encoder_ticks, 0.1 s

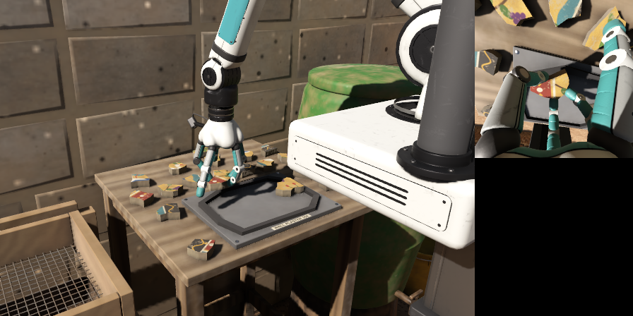R joints -15 38 117 0 24 146, 500 119 66, 1 0 -100, -65 -76 0, 41, tips 0 -28 147, 102 -33 137, 17 23 147, -18 24 146, -102 -33 138. Torso joints 790. Base. Camera -282 618 488, 76 -53 -37, -57 -82 1
1876,2484,3381,2043,2323,3710,41,0,-28,147,102,-33,137,17,23,147,-18,24,146,-102,-33,138,790,0,0,2048

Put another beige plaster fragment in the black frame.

1848,2478,3405,2048,2311,3875,26,0,-25,145,103,-33,137,15,21,146,-16,22,145,-103,-33,138,790,0,0,2048
